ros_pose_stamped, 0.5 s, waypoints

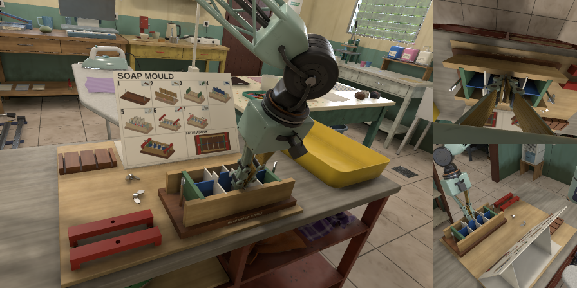R 923 -335 100, 0 34 -94, -100 -1 0, 3. Camera 562 -785 484, 46 77 -45, 88 -46 13
pose: {position: {x: 0.9233, y: -0.3346, z: 0.1002}, orientation: {x: -0.699, y: 0.693, z: 0.123, w: 0.123}}
gripper: {position: 0.0027}

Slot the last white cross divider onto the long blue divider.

pose: {position: {x: 0.9233, y: -0.3346, z: 0.0991}, orientation: {x: -0.699, y: 0.694, z: 0.122, w: 0.119}}
gripper: {position: 0.0147}
